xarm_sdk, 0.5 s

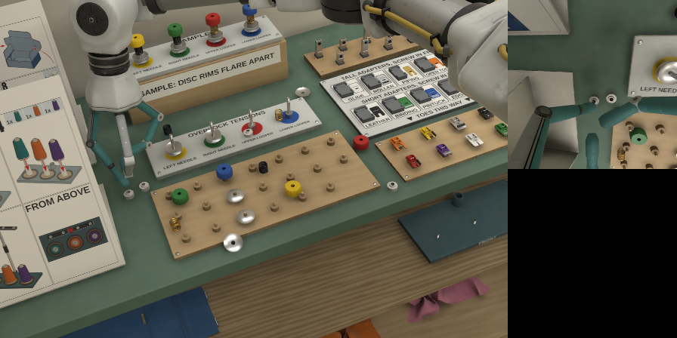R 484 -641 27, 14 19 -97, -93 37 -6, 8, tips 0 0 200, 14 8 146, -14 8 146. Base. Camera 368 112 732, -10 -71 -70, -97 22 -9
arm.set_servo_cartesian([484.1, -640.9, 27.0, -176.4, 12.9, -111.1])
arm.set_gripper_position(39)
arm.move_thumb(0.0, -0.1, 199.8)
arm.move_index(13.7, 7.8, 145.8)
arm.move_middle(-13.6, 7.6, 146.3)
base.move(0.0, 0.0, 0.0)

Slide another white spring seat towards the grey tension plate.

arm.set_servo_cartesian([485.6, -640.1, 21.8, -176.2, 13.5, -111.8])
arm.move_thumb(0.0, -0.8, 199.6)
arm.move_index(13.6, 7.7, 145.6)
arm.move_middle(-13.6, 7.7, 146.2)
